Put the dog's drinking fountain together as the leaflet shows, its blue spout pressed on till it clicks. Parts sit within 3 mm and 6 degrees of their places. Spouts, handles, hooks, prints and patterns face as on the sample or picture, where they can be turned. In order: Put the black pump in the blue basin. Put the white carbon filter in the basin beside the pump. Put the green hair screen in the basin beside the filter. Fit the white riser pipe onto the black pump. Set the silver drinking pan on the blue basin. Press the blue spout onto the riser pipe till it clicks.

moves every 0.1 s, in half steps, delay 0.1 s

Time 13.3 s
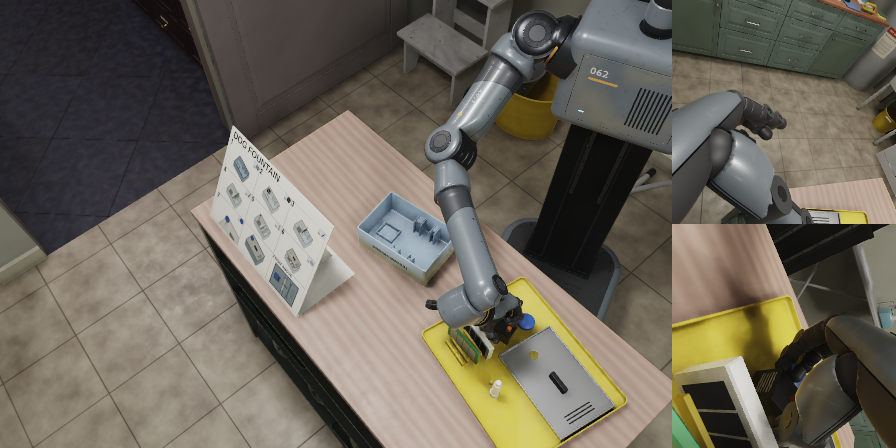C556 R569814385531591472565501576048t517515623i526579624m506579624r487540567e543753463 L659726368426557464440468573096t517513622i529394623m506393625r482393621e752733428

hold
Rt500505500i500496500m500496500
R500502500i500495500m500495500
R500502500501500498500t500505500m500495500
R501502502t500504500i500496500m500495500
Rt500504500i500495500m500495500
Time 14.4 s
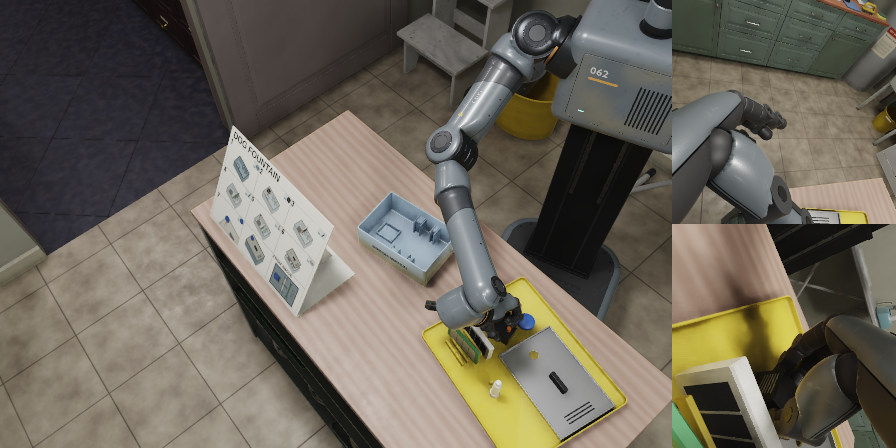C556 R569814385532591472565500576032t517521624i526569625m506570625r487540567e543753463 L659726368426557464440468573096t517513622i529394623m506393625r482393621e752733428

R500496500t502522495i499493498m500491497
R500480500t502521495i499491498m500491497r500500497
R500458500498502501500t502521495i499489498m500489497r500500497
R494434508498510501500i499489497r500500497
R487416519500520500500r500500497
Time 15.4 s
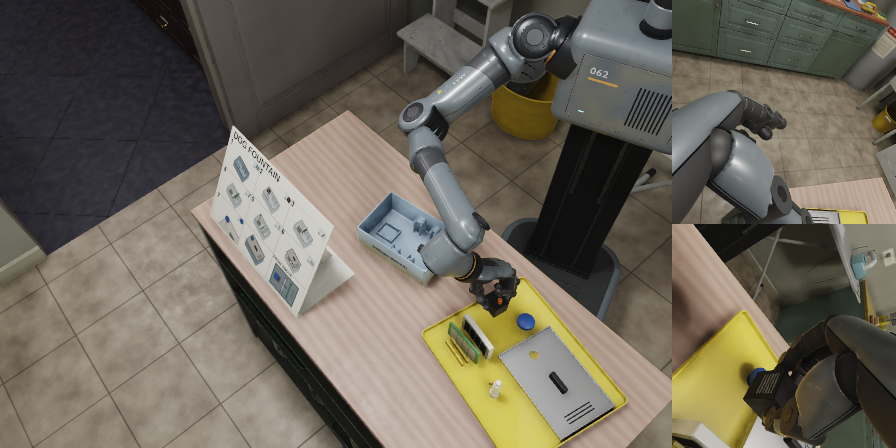C556 R561792394518591462589502546028t517524624i526569625m506569625r487541558e528751485 L659726368426557464440468573096t517513622i529394623m506393625r482393621e752734428

R465494548499560498500r500501499
R465498548500560500500
R465500548500560500500
R463500549498562501500
R463500549498562501500
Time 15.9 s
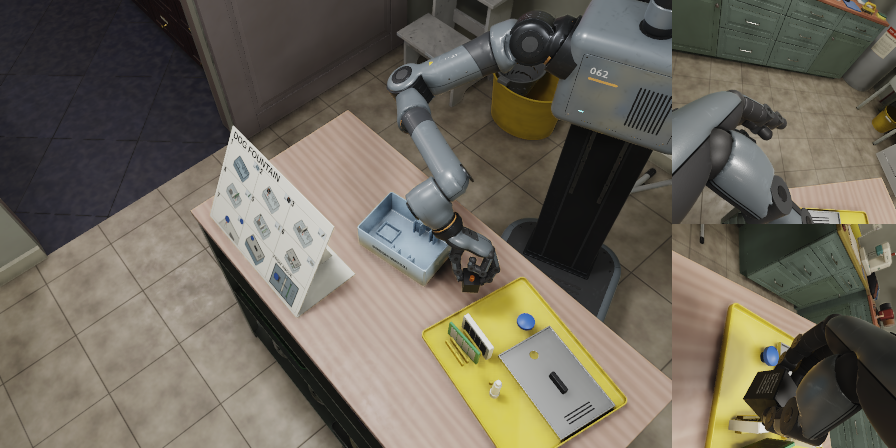C556 R550790407495590458599501489028t517524624i526569625m506569625r486542557e524750515 L659726368426557464440468573096t517513622i529394623m506393625r482393621e752734428

R465500548500560500500
R464500547500560500500
R463500545498560501500
R463500545498560501500
R464500547500562500500e540518557
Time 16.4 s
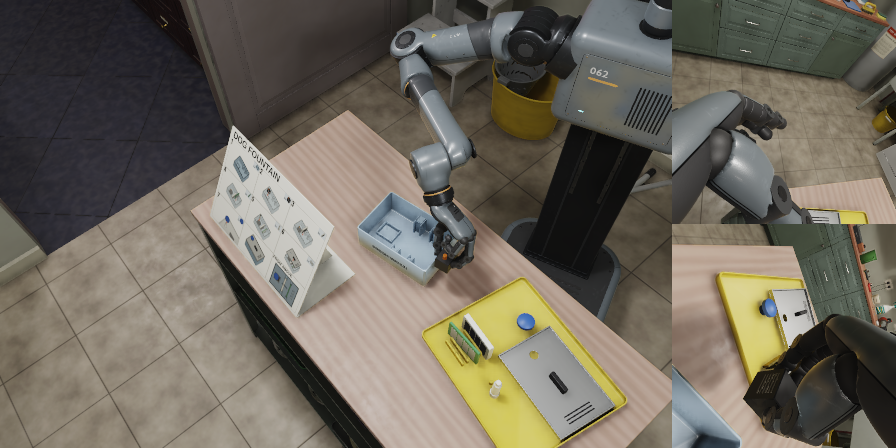C556 R538790421470590468574500432028t517524624i526569625m506569625r486542556e530744541 L659726368426557464440468573096t517513622i529394623m506393625r482393621e752734428

R464502547500562500500e549536550
R463502545498562501500
R462502545500562500500
R462500545500562500500
R460502546501562502500
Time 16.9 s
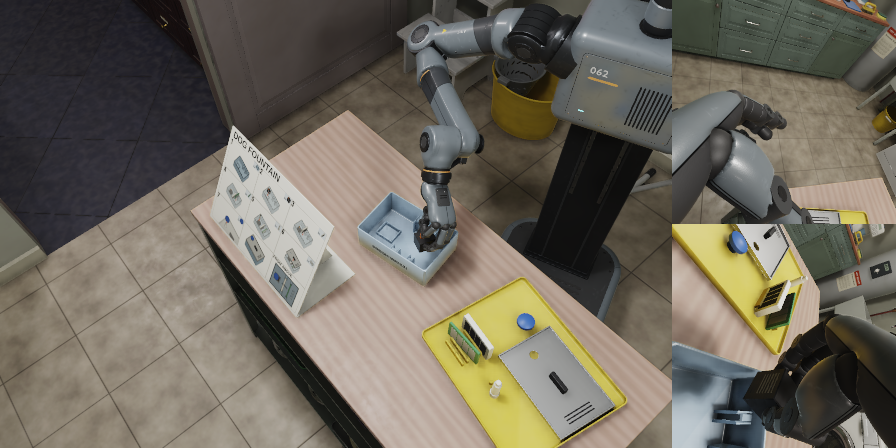C556 R529790433459590486530499405028t517524624i526569625m506569625r486542556e541752551 L659726368426557464440468573096t517513622i529394623m506393625r482393621e752733428

R460502546501562502500
R459502544500562500500
R459502544500564500500
R459504544502562499500
R462506541502558499500
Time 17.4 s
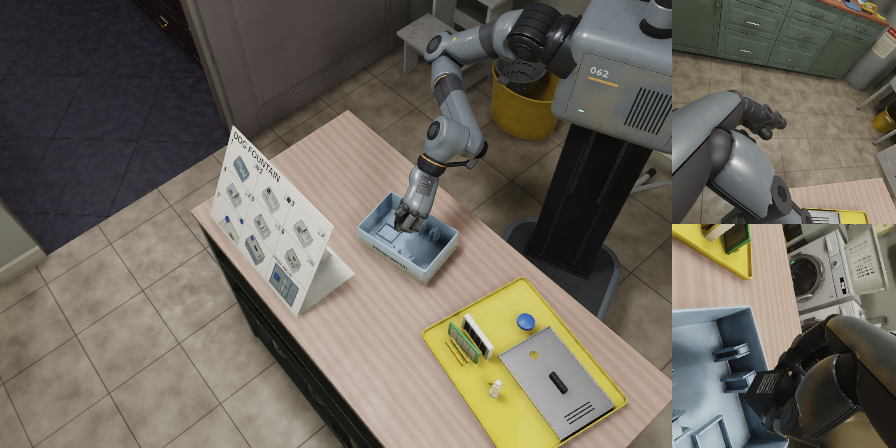C556 R518790446459591510472498404028t517524624i526569625m506569625r486542556e551763552 L659726368426557464440468573096t517513622i529394623m506393625r482393621e752733428

R467508535501550502500
R475512527501538502500
R482516518502526499500
R492510509502512499500
hold
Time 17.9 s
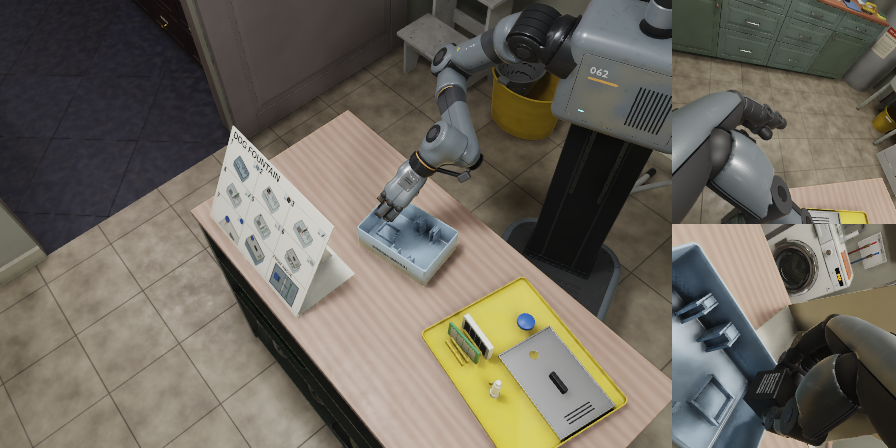C556 R510793455467591526436498423028t517524624i526569625m506569625r486542556e555769548 L659726368426557464440468573096t517513622i529394623m506393625r482393621e752733428

hold
hold
R499518498
R499538498502498499500
R499556498
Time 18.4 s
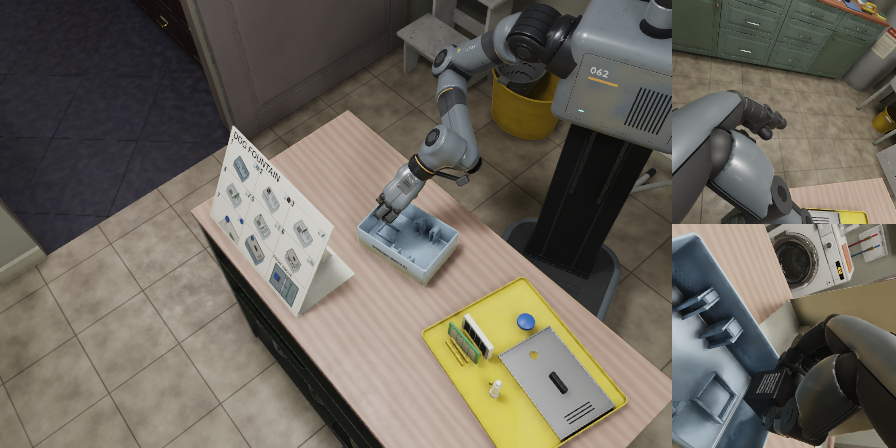C556 R509796456467591527435499424028t517524624i526569625m506569625r486542556e555769548 L659726368426557464440468573096t517513622i529394623m506393625r482393621e752733428

R499566498500498500500
R500560500
R501546502
R500530500
R500522500
